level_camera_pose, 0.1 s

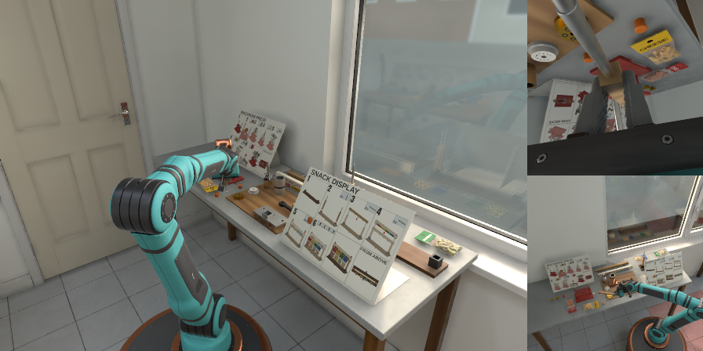R -179 649 1368, -9 71 70, -99 0 -12, 17. Base. Camera 779, -1 42 91, 100 2 0
R455662592491571570401500488017 B500500500

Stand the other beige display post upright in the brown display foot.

R455662592491571570401500488000 B508477500
